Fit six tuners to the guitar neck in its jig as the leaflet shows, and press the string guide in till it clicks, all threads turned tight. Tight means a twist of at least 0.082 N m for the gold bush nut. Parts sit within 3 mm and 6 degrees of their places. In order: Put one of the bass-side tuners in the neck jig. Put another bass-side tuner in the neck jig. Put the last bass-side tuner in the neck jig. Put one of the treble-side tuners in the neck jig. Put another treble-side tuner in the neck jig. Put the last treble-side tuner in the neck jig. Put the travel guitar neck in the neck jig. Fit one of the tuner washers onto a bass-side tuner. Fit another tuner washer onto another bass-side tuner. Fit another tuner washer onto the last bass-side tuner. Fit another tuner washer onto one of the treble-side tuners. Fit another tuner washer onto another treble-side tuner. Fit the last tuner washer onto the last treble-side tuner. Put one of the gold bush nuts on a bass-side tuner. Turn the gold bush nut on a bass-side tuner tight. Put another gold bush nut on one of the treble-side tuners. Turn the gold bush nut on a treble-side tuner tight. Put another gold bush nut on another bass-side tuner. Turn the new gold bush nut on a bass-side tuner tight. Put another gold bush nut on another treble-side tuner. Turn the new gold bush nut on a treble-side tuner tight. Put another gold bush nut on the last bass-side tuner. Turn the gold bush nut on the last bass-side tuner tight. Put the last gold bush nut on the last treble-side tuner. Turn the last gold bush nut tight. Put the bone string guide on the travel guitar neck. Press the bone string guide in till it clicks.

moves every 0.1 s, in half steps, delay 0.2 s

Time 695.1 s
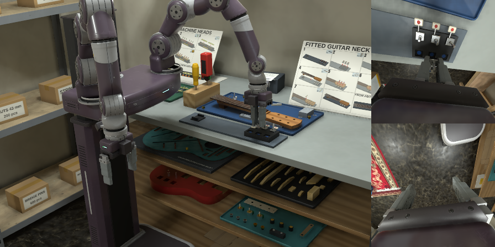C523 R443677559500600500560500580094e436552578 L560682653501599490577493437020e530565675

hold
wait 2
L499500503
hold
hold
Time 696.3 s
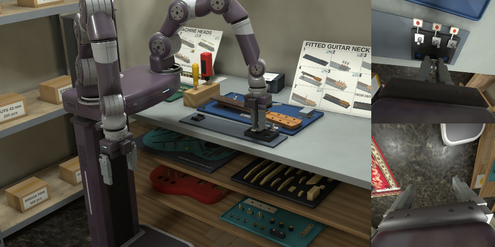C523 R443677559500600500560500580094e436552578 L560684653501599489577492437020e530566675

L498506508
L497500507503500501500
L499502505509500499500
L498502501514500501500
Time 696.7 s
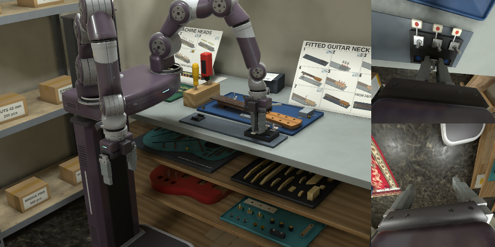C523 R443677559500600500560500580094e436552578 L560687654500599488577492436020e531568675

L498502501517500501500
L500500500
L498498501504500500500
hold
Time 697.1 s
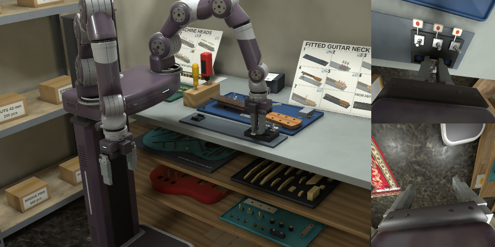C523 R443677559500600500560500580094e436552578 L560688654499600499577500436020e531569671

hold
L498500501498500501510
L498502501498500501506
L499502503500500500500
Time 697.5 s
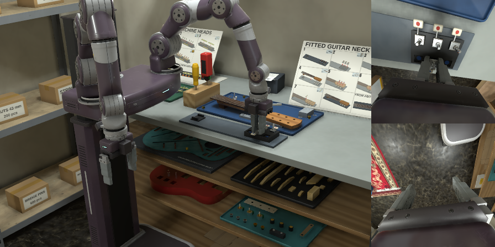C523 R443677559500600500560500580094e436552578 L560688654500600500577500436020e531569671

L499496503
L498474501
L498454501
L498452501
